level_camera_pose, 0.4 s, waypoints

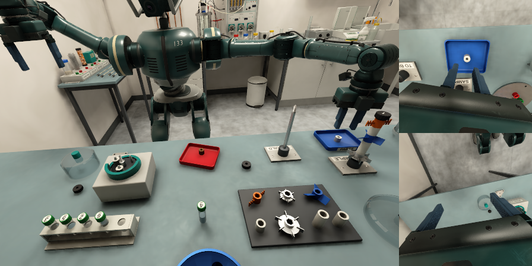R -526 120 609, 0 100 0, 100 0 4, 110. L 454 346 493, 0 100 1, 97 0 -23, 34. Base. Camera 1203, -4 57 82, 100 7 0
R369530402500600500600500504110 L614586373500600501597500477034 B500500500

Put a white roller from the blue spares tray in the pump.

L614600375500600501597500477034
